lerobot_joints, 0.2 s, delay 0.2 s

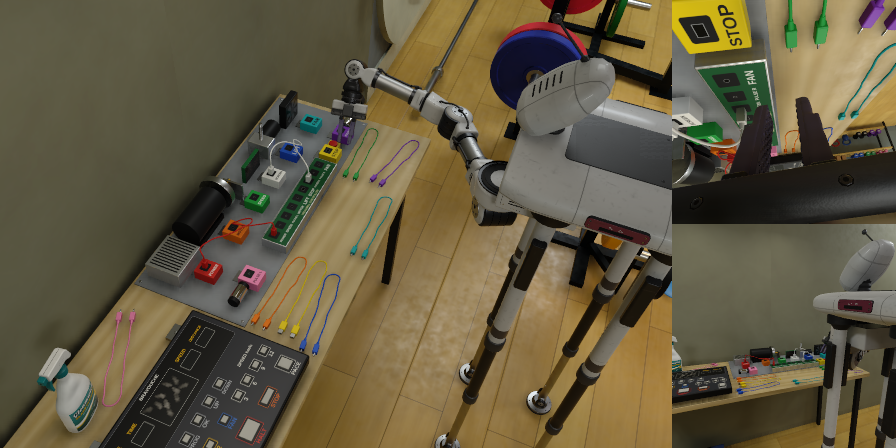R joints 63 87 -79 59 119 -105 83, 767 -234 975, -10 59 -80, -98 -18 0, 22. Torso joints 646. Base. Camera 209 1309 2415, 23 -62 -75, -92 -39 4
{"j1.pos": 62.5, "j2.pos": 86.8, "j3.pos": -79.4, "j4.pos": 58.9, "j5.pos": 118.7, "j6.pos": -104.6, "j7.pos": 82.6, "grip.pos": 20, "t1.pos": 646.2, "forward.pos": 0.0, "left.pos": 0.0, "turn_left.pos": 0.0}

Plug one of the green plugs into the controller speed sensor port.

{"j1.pos": 67.5, "j2.pos": 80.0, "j3.pos": -80.8, "j4.pos": 58.4, "j5.pos": 121.1, "j6.pos": -100.9, "j7.pos": 82.8, "grip.pos": 20, "t1.pos": 644.2, "forward.pos": -0.1, "left.pos": 0.2, "turn_left.pos": 0.0}
